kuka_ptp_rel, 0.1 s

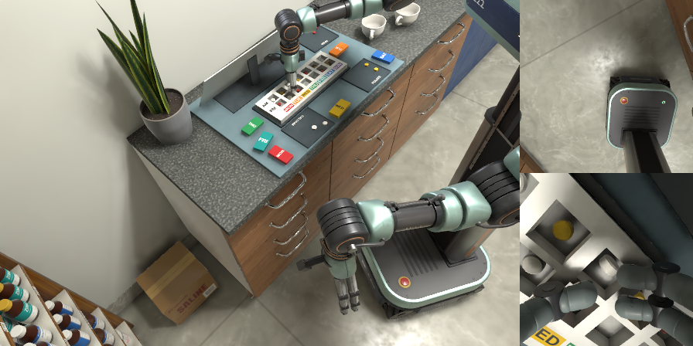R joints -1 33 88 30 -88 99, 411 -451 39, -1 -5 -100, -18 -98 6, 12, tips 0 -15 129, 12 15 131, -12 13 130. L joints 20 1 87 1 -108 90, 522 241 124, 0 0 -100, 0 -100 0, 126, tips 0 75 145, 12 -74 147, -12 -74 147. Torso joints 932. Base. Camera 651 485 918, -4 -57 -82, -96 25 -13

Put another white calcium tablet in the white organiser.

R: PTP_REL {A1 -0.10, A2 0.20, A3 0.82, A4 0.19, A5 -0.61, A6 0.42}
R: GRIP(17.4)
